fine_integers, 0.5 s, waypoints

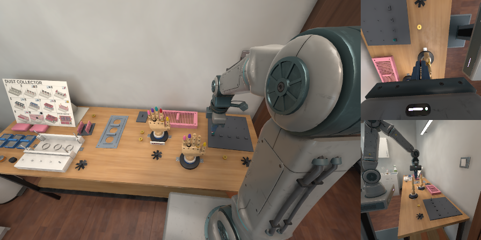R 422 53 270, 0 0 -100, -100 -3 0, 2. Base. Camera 1 158 785, 66 7 -75, 10 -99 0
42228,5348,27006,22567,-21791,29,210,0,0,0

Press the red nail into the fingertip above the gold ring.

38971,11157,28226,22751,-21614,-76,8,0,1,3
